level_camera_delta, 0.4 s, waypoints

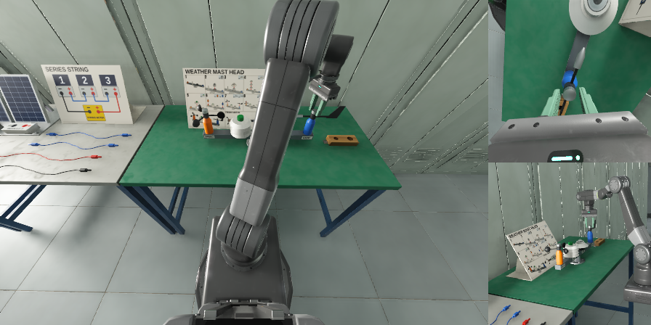R 308 394 626, 0 100 0, -37 0 93, 37. Base. Head 0 50. Camera 588, 0 77 64, 100 0 0

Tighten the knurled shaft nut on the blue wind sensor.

R500500500500497500463 B500500500
